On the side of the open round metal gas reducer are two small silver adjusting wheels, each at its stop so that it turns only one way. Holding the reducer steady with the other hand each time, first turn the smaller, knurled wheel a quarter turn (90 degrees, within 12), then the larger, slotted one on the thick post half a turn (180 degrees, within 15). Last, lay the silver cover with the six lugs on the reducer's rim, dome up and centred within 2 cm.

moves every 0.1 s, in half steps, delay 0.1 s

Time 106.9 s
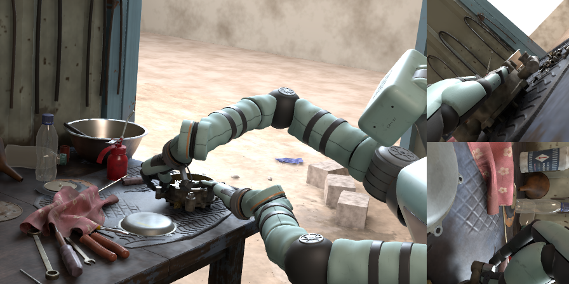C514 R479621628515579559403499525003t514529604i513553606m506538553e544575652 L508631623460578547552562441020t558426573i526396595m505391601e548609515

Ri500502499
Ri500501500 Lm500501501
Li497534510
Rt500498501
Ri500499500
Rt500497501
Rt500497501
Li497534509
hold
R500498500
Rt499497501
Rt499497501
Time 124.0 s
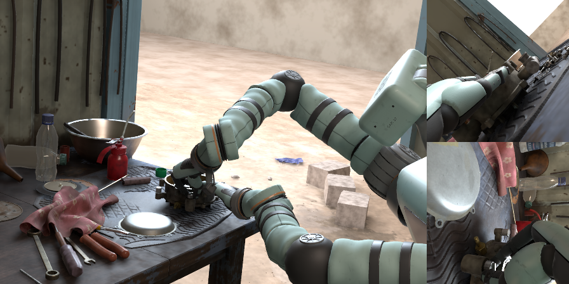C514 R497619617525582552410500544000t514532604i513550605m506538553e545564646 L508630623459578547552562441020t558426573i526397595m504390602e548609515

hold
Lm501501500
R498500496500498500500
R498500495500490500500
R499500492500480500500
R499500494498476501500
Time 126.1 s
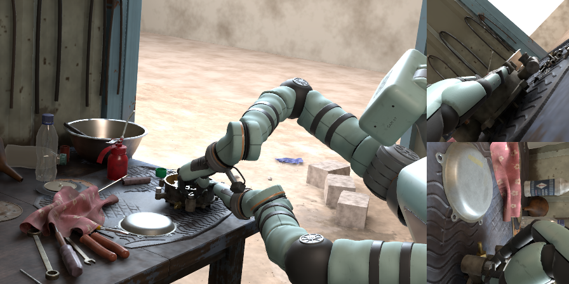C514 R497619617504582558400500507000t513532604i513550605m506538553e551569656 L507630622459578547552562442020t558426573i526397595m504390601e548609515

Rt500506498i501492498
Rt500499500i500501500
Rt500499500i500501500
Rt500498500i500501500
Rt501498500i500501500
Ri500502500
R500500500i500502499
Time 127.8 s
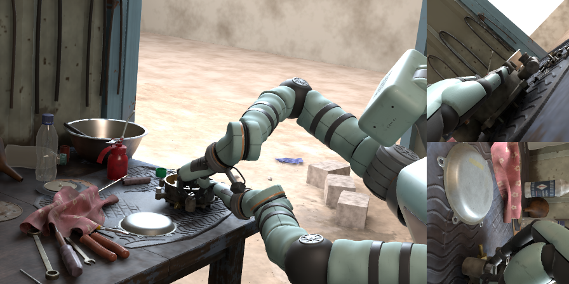C514 R497619616504582557400500506006t513528604i513554606m506538553e551569656 L508630622459578547552562442020t558426573i526397595m504390601e548609515

hold
hold
R499498498500514500500
R498496496500528500500
R496496495500534500500 Li498532510
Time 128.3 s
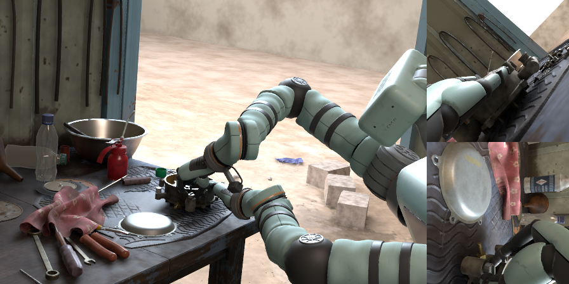C514 R497619616508582557401500513006t513528604i513554606m506538553e550569655 L507630622459578547552562442020t558426573i526397595m504390601e548609515

R495496498500536500500
R496496500500536500500
R496498502500536500500
R496500502500536500500t500499500m500500501 Li498533510
R496500502500534500500
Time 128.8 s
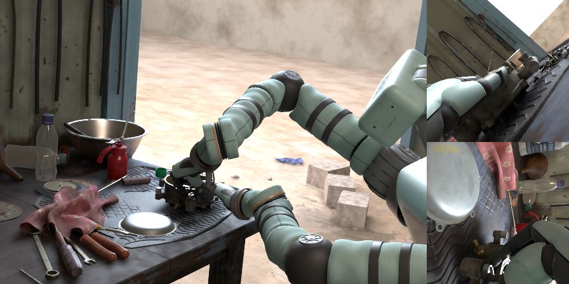C514 R497618616527582551411500546006t513528604i513554606m506538553e544564646 L507631622459578547552562442021t558426573i526396595m504390601e548609515

R497498503500534500500
R497498503500536500500
R497500503500536500500t500499500m500500502
R497500503500532500500m500499502 Li497534510
R500502504500520500500m500499503
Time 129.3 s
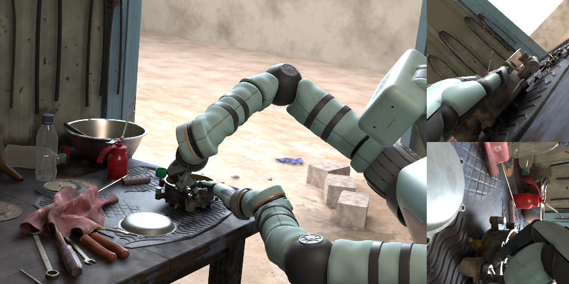C514 R496618616541582540429500571006t513527604i513554606m506538554e541559637 L507631622459578547552562442021t558426573i527396595m504390601e548609515

R502504505
R502504504 Li497534509
R501502502m500499502
Rm500500502
Li497534509
Rt500502500i501497500m499501505
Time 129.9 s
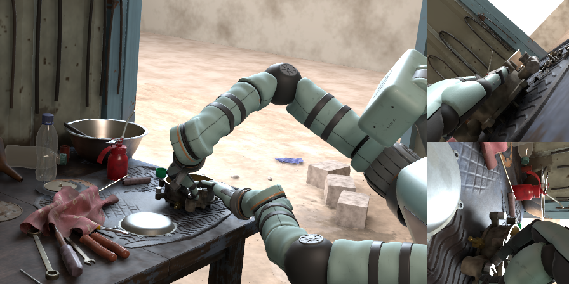C514 R497619616544582537436500577006t513526604i513553605m506536558e541558635 L507630622459578547552562442020t558426573i526397595m504390601e548609515

Rt500504500i501495500
Ri501494500
Rt500502500i501494500
Rt500505499i501493498
Rt501515495i502483493m500500498
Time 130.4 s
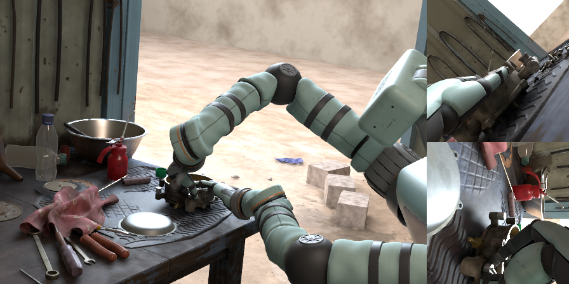C514 R496619616544582537436500577004t513528605i513551607m505537562e541558635 L507630622459578547552562442020t558426573i526397595m504390601e548609515

Rt503525489i505474487
Rt503527487i505473485m500500497
Rt504527487i506473486m500500497
hold
Rm500500497
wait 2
R498500496500490500500m500500498
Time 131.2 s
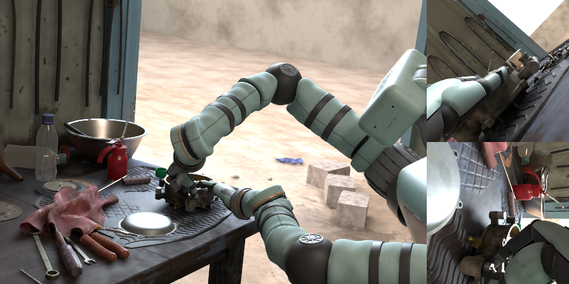C514 R497619617544582537436500577000t513530604i513549605m505537557e541558635 L508630622459578547552562442020t558426573i526397595m504390601e548609515

R500500496500478500500
R500500496500474500500
R500500496500474500500m500500498
R500500496500474500500
R500500496499474498500
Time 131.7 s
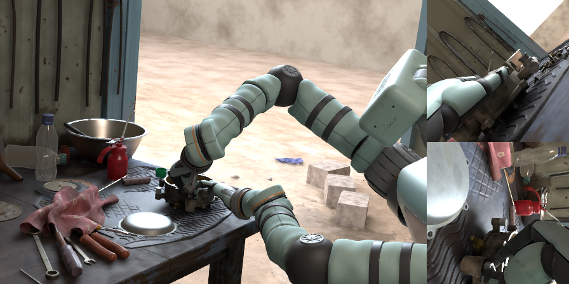C514 R497619617535582545422499562000t514531604i513550606m505538555e542560639 L508630622459578547552562442020t558426573i526397595m504390601e548609515

R498500496499484498500t502524488i506472485m500500498
hold
R498500495500498500500
hold
R498500496500496500500
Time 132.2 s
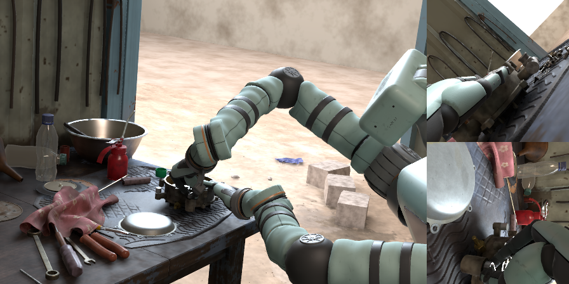C514 R497619617531582548416500555000t515532603i513550606m505538553e543561642 L508630622459578547552562442020t558426573i526397595m504390601e548609515

R498500495500488500500 Li498533509
R498500495500478500500t500523489e501520517
R499500494500474500500
R502500495500474500500
R503500497499474498500 Li498533509
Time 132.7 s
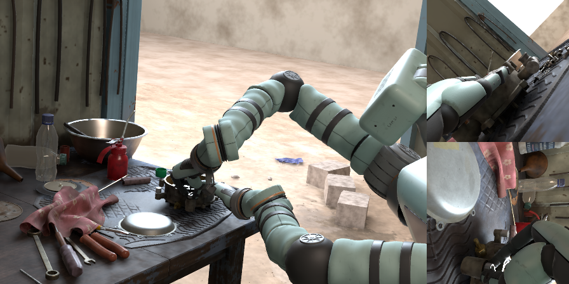C514 R497619616523582553409499541000t514531604i513550606m505538553e544564646 L507630622459578547552562442020t558426573i526397595m504390601e548609515

R501500497499474498500
R500500496498484501500
R501500497498494501500
hold
hold
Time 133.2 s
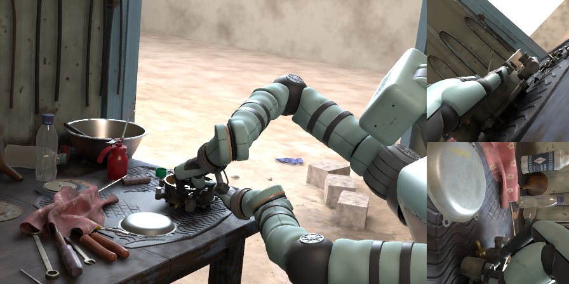C514 R497619616516582555404500528000t515531604i513550606m505538553e547566650 L507630622459578547552562442020t558426573i526397595m504390601e548609515

R501500497500488500500
R503500497500478500500 Li499533509
R504500498499474498500
R504500498499472498500
R503500497500472500500t499523489i506471484 Li498533509
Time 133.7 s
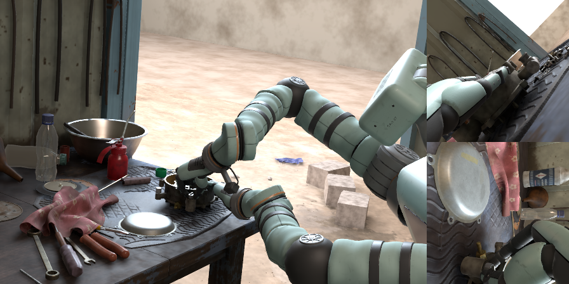C514 R497619616509582557401500516000t515531603i513550606m505538553e549568654 L507630622459578547552562442020t558426573i526397595m504390601e548609515

R504500498500474500500
R502500499500484500500
hold
R501500497
hold
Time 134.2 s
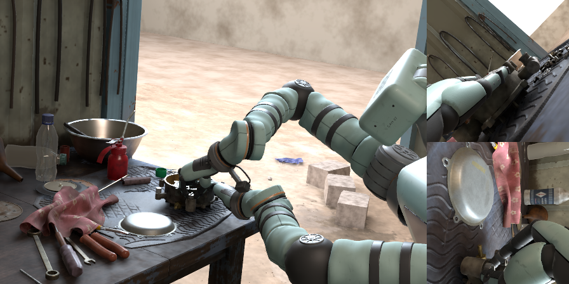C514 R497619616499582557400499499000t515531603i513550606m505538553e553570658 L507630622459578547552562442020t558426573i527397595m504390601e548609515

Rt498518492i504477489
Rt499506498i501492497
Rt500499500i500501500 Li497533509
Rt500498500
Rt500498500i500501500
Rt500498500i500501500
Rt500497500i500502499
hold
Rt500499500
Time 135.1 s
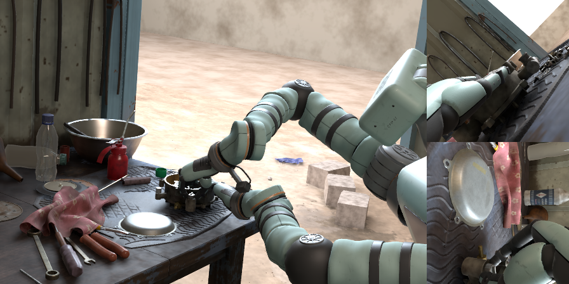C514 R497619616499582557400499499005t515528604i513554606m505538553e553570658 L507630622459578547552562442020t558426573i526397595m504390601e548609515

hold
Rm500500501
Rt499499500i500499500m500500502
Rt499499501m500499506
Rt499498501m500499504
Rt499499501m500498504
Rm500499503 Li497532509
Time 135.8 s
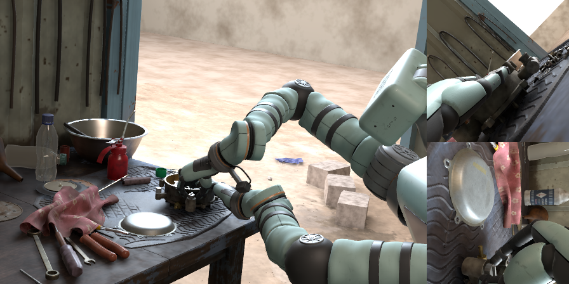C514 R497619616499582557400500499007t513525605i513555605m505536558e553570658 L507630622459578547552562442020t558426573i526397595m504390601e548609515

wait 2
R498498501499512498500m500501501
R498496501500526500500m500501501
R497496497500532500500i500499500m500501501
R495496498500534500500m500500502
R496498500500534500500m500500502 Li498532509
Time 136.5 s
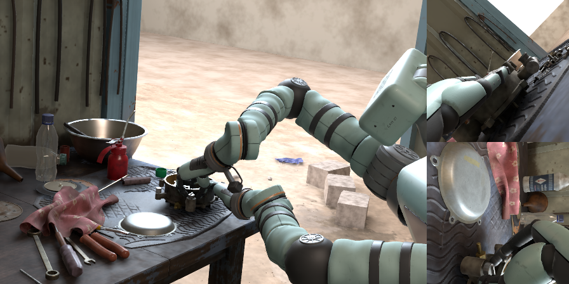C514 R497618616508582556401500514007t513525605i513554605m505536560e549569654 L508630622459578547552562442020t558426573i526397595m504390601e548609515

R496498502500532500500
R496498502500532500500m500501501
R498500501500534500500
R498500501500534500500
R496498502500532500500
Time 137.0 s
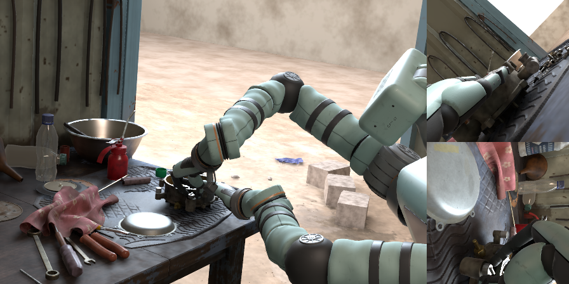C514 R497618616526582551411500545007t513525605i513554605m505536562e544564646 L508630622459578547552562442020t558426573i526396595m504390601e548609515

R497498503500532500500
R497498503500532500500
R497500503500532500500 Li498532510
R499502503500530500500
R502502504500520500500
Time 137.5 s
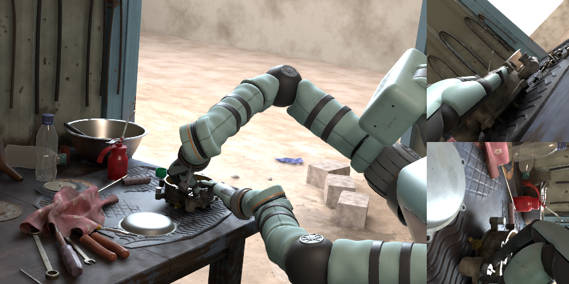C514 R496618616540582540429500570007t513525605i513554605m505537562e541559637 L508630622459578547552562442020t558426573i526396595m504390601e548609515

R502504505 Li498533510
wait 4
Li498534510
hold
Ri500501500 Li498534509
hold
Li497534509
R499500503
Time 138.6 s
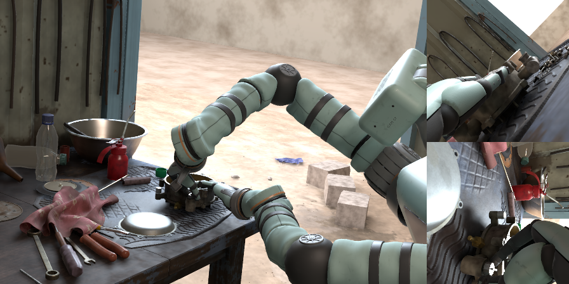C514 R497619617543582537435500576007t513525605i513553605m505537562e541558636 L507630622459578547552562442020t558426573i526397595m504390601e548609515

Rt500504500i500499501
R501500502t500506500i500497501
Ri500496501
Rt500500499i501493500
Rt500506498i501493498
Rt501517494i503483493m500500498
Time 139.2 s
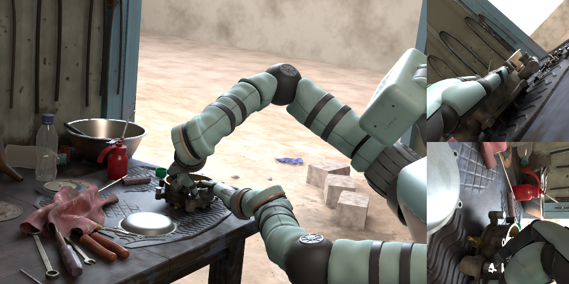C514 R497619617543582537435500576003t513528605i513551607m505537562e541558636 L507630622459578547552562442020t558426573i526397595m504390601e548609515

Rt503527489i505475487m500500497
Rt504529486i506473485
Rm500500497
Rm500500497 Li498533509
R496500495t506521489
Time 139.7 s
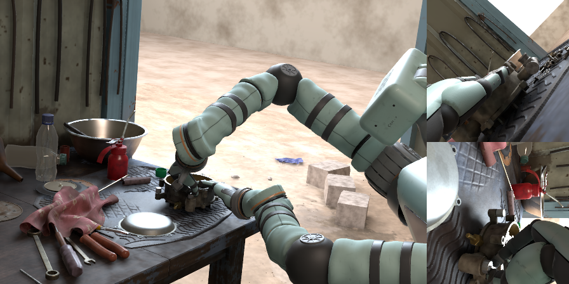C514 R497619618543582537436500576000t509540601i514545604m505537559e541558636 L508630623459578547552562442020t558426573i525397595m504390601e548609515

Rt507514493m500500497
hold
R499500492t507509495i504479488m500500498
Rm500500498 Li499532509
hold
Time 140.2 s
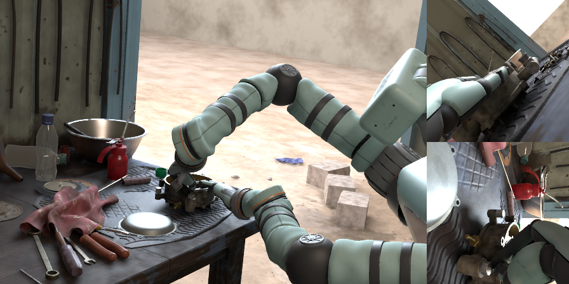C514 R497619618543582537435499576000t507546598i514543604m505538557e541559636 L508630622459578547552562442020t558426573i525397595m504390601e548609515

Rm500500498
Ri504479488m500500498
Rm500500498
Rt504505498i502488494m500500499 Li499532509
Rt500501500i500499500m500500501
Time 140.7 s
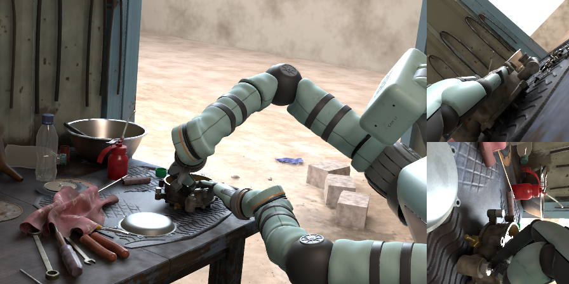C514 R497619618543582537435499576000t507546598i514543604m505539555e541559636 L507630622459578547552562442020t558426573i526397595m504390601e548609515

Rt500499500i500501500
R499500494t501498500i500501500
Rt501497500i500501499
Rt501496501 Li499531510
Rt501494502i500502499
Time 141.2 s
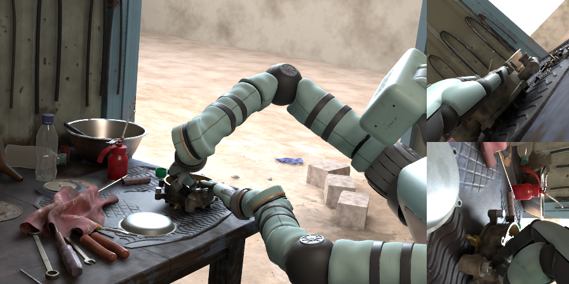C514 R497619617543582537435500576000t506545597i514547605m505539555e541558636 L507630622459578547552562442020t558426573i526397595m504390601e548609515

Rt502493502i501502499
Rt502493502i501502499
Rt503492502
Rt503495502
Li499533509
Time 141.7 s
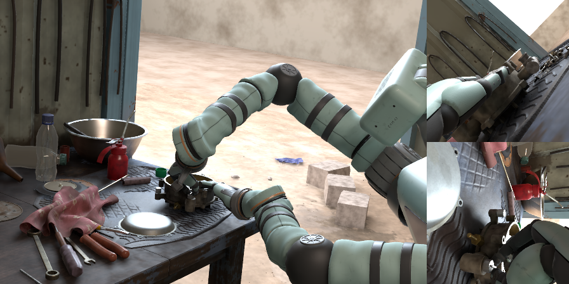C514 R497619617543582537435500576000t507538599i514550604m505539556e541558636 L507630622459578547552562442020t558426573i526396595m504390601e548609515

Rt501499501
Rt501500501
Rt501501500
Rt501502500 Li498533509
Ri500499499
R496500502t501502500
R496500500t501503500
hold
R496500502t502504499
Ri501497499
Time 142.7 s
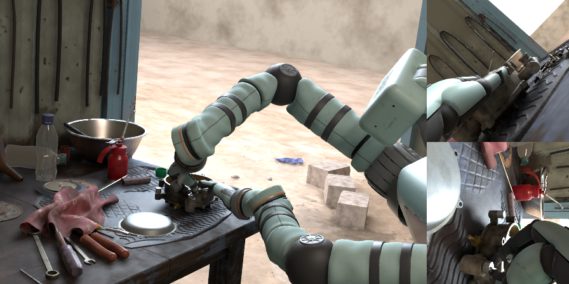C514 R497619616543582537435500576000t506538600i514551604m505539556e541558635 L507630622459578547552562442020t558426573i526397596m504390601e548609515

Rt503505498i500497500
R499498503t503506497i500496500
R499494503
R498490501t503506497 Li498534509
R500488500t503506497
R500492500t502502499i501496499
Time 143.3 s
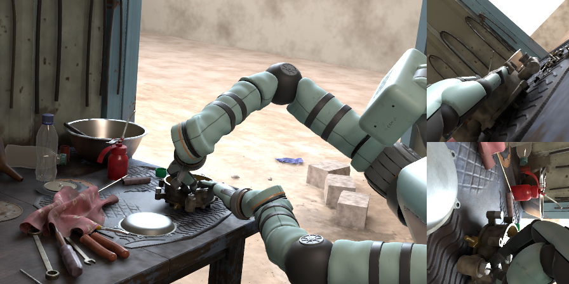C514 R497618617543582537435500576000t508541598i514550605m505539556e541558635 L507630622459578547552562442020t558426573i526397596m504390601e548609515

R497496499499498498500t501495503i500499500m500499501
R497498497t502489505i500503500m500499503
R499498498500498500500t503487506i499504501m500499502
Rt503488504i499504501m500498504
Ri499503501m500499503
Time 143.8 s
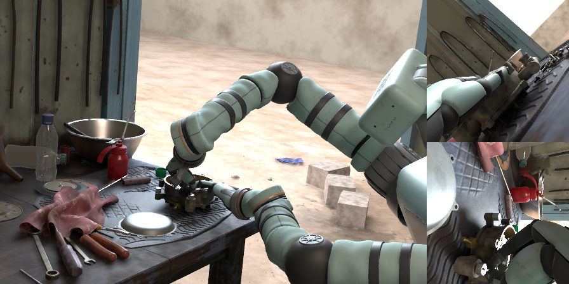C514 R496616616543582537434500575000t510534602i514550604m505538558e541557635 L507630622459578547552562442020t558426573i526397596m504390601e548609515

Rt501495501m500499503
Rt501496501i500503500m500500502
R500502500500498500500m500500502
R502502499500496500500i500502500
hold
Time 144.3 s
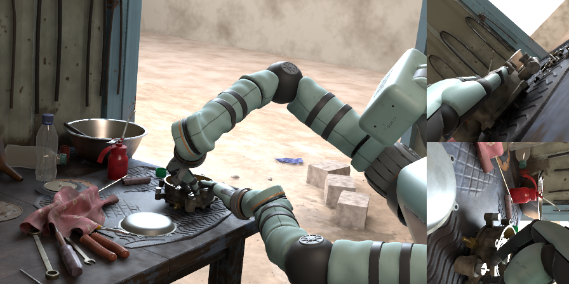C514 R496617616543582538434500575007t512525604i513554605m505536562e541557635 L507630622459578547552562442020t558426573i526397596m504390601e548609515

R501500502t500499500
R501506502
R501510502
R499508503i499500500
R499506503
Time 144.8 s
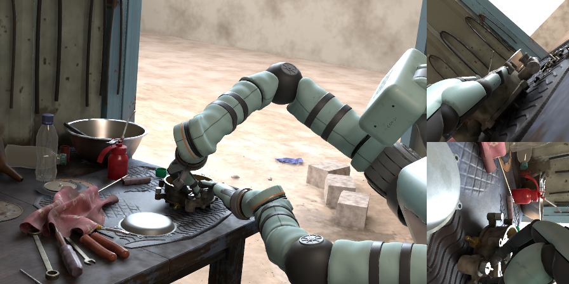C514 R497618616542582538433500574009t513524605i513555605m505536562e541558636 L507630622459578547552562442020t558426573i526397596m504390601e548609515

R501506502
R501504502
hold
R499500503
Ri500501500 Li497533509
hold
Rt500505500i500496500
R498500501
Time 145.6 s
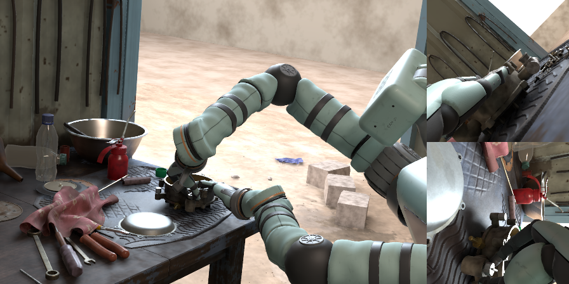C514 R497619616542582538433500574008t513524605i513554605m505536562e541558636 L507630622459578547552562442020t558426573i526397596m504390601e548609515

Rt500505500
Rt500505500i501495500
Rt500501500i500497500
Rt501510497i502489497m500500499
Rt503520492i504480491m500500497 Li498534509
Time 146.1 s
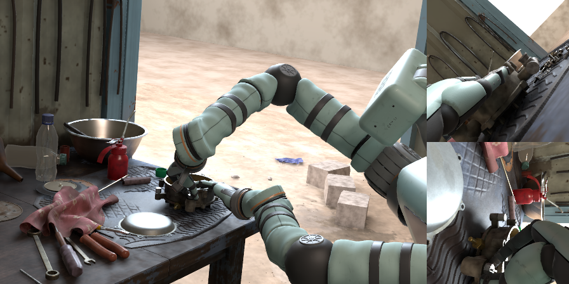C514 R496619616542582538433500574002t512529605i513551606m505536562e541558636 L507630622459578547552562442020t558426573i525397596m504390601e548609515

Rt504528486i506473485
Ri505474486m500500497
R498502501t503527487i504473486m500500497 Li499534509
Rt502521491i504479491
Rt503522490i504478490m500500497
Rt503525488i505476488
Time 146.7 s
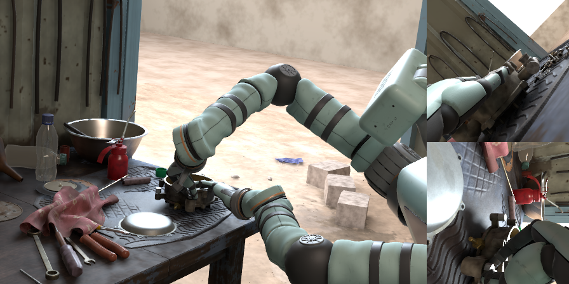C514 R496619616542582538433500574000t512530604i513549605m505537558e541559636 L507630622459578547552562442020t558426573i526397596m504390601e548609515

Rt504527487i506473486m500500497
hold
R500500500500494500500t503524489i505475488m500500498
R500500500500484500500t504527487i506473486m500501498
R502500499499476498500
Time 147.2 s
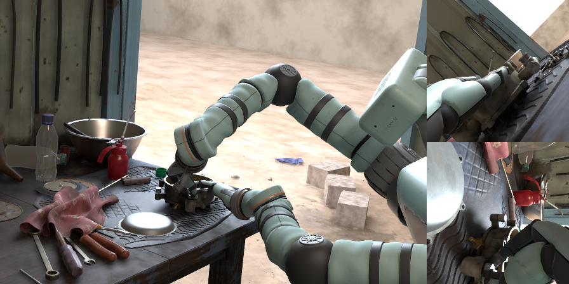C514 R496619616541582540430500572000t513530604i513550605m506537554e541559636 L507630622459578547552562442020t558426573i526397596m504390601e548609515

R502500499499472498500e502522523
R500500500500476500500
R500500500
hold
hold
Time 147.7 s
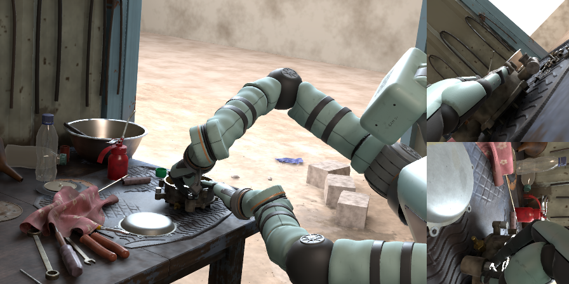C514 R497619616533582547419500558000t513531604i513550605m506538553e542562641 L507630622459578547552562442020t558426573i526397596m504390601e548609515

R499500498500488500500
R499500498500476500500
R501500497500472500500
R501500497499474498500
R498500496499484498500
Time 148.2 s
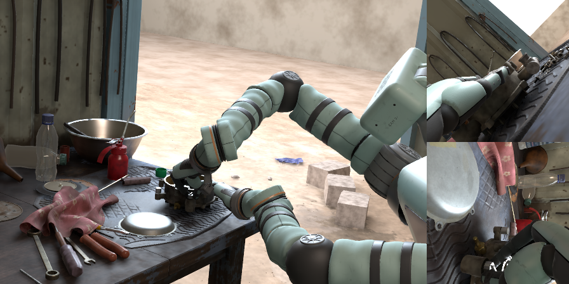C514 R497619616525582552410499544000t513532604i513550605m506538553e544564645 L507630622459578547552562442020t558426573i526397596m504390601e548609515

R498500496500494500500
hold
Rt502525488
R498500496500496500500
R498500495500486500500
R499500494497478499500
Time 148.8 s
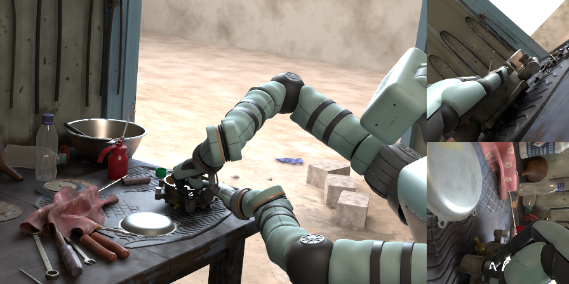C514 R497619616522582553408499539000t513532604i513550605m506538553e545565647 L507630622459578547552562442020t558426573i526397596m504390601e548609515

R499500494499472498500
R499500494500472500500
R499500494500482500500
hold
hold
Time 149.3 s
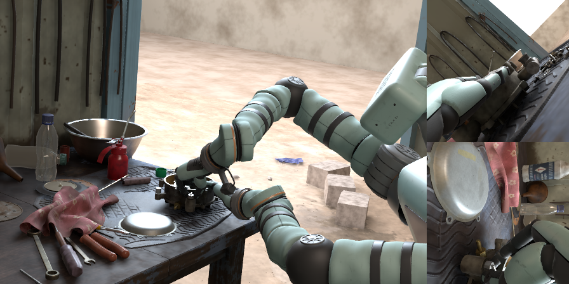C514 R497619616511582557402500520000t513532604i513550605m506538553e548568653 L507630622459578547552562442020t558426573i526397596m504390601e548609515

hold
R499500494497488499500
R501500493497476499500
R502500495500472500500
R502500495500472500500
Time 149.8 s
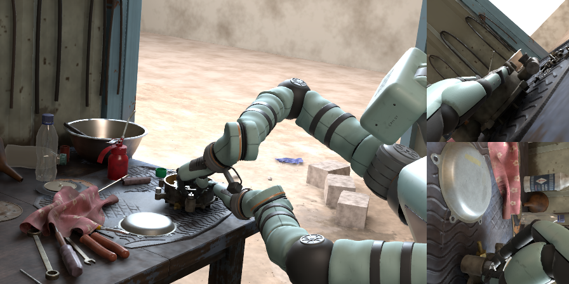C514 R497619616505582557400500509000t513532604i513550606m506538553e550569655 L507630622459578547552562442020t558426573i526397596m504390601e548609515

R501500493499482498500
hold
hold
Rt501519492i504478490
Rt500507498i501492498
Rt500499500i500501500
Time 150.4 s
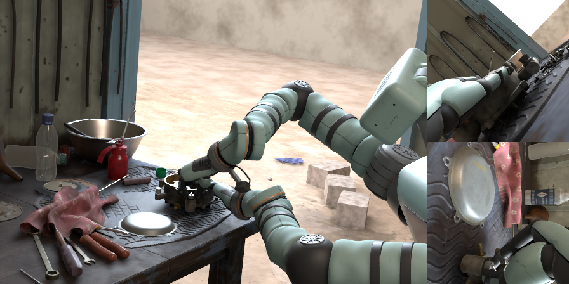C514 R497619616499582558400500499000t513532604i513550606m506538553e552571658 L507630622459578547552562442020t558426573i526397596m504390601e548609515

Rt500499500i500501500
Rt500498500i500501500
Rt501498499i500501499
Rt501497499i500502499
Ri500503499
